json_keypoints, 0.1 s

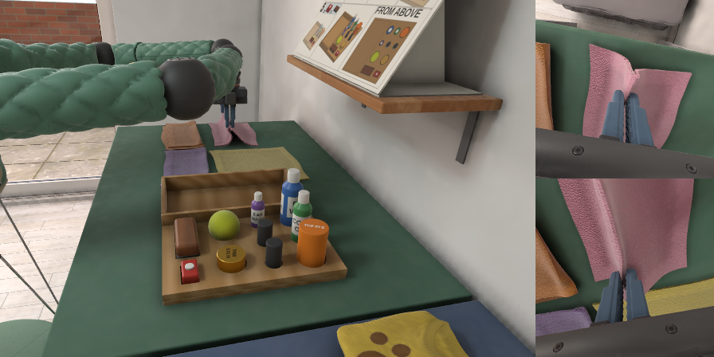R 783 298 72, 1 0 -100, 100 -5 1, 6. L 791 476 72, 1 0 -100, 100 -5 1, 5. Base. Camera 587 -893 460, 24 86 -44, 97 -25 4
{"right": {"points": [781.8, 298.4, 191.8, 769.6, 298.9, 71.7, 795.6, 297.6, 71.9]}, "left": {"points": [790.6, 476.8, 191.6, 803.8, 475.8, 71.7, 779.1, 477.2, 71.5]}, "base": [0.0, 0.0, 0.000]}

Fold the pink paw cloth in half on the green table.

{"right": {"points": [767.3, 298.7, 211.9, 754.1, 299.1, 91.9, 781.0, 297.6, 92.0]}, "left": {"points": [775.6, 477.5, 211.6, 785.9, 476.6, 91.6, 765.9, 477.7, 91.5]}}
